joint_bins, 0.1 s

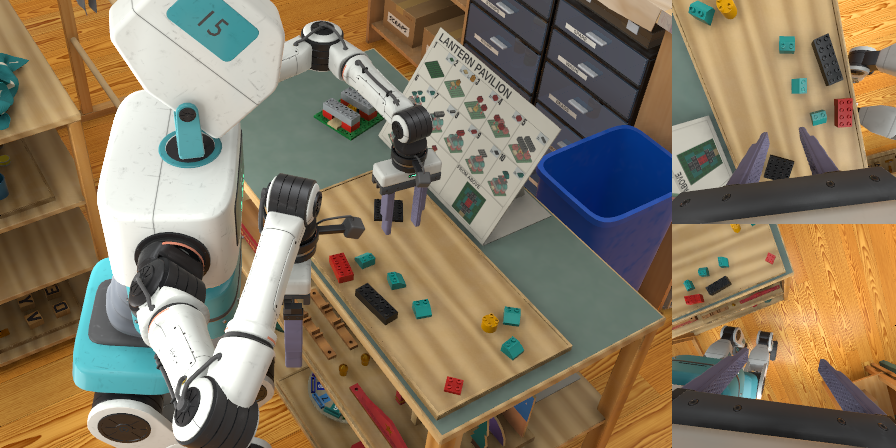R joints 134 67 -85 131 -45 111 -106, 240 -260 1063, 0 0 -100, 0 -100 0, 128. L joints 88 43 -89 103 88 -90 -8, 455 187 836, 0 0 -100, -93 -37 0, 55. Torso joints 281. Base. Camera 251 -1136 2146, 4 71 -70, 100 -2 3

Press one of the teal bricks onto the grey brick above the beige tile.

128 128 128 129 128 127 128 255 127 114 128 120 126 129 130 110 129 128 128 128
